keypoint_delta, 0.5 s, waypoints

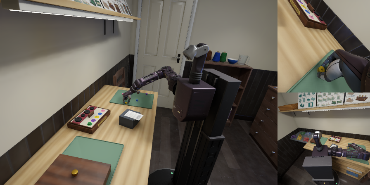R -55 650 1230, 0 100 0, -99 0 -11, 8, tips 13 25 105, 13 55 106, 6 36 63, -8 34 56, -18 33 51. Base. Camera 669, 3 41 91, 100 -8 0

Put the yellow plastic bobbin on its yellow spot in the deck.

R496470494491499498507499500t500509498i501490498m500500496r500500497l500500498 B500500500
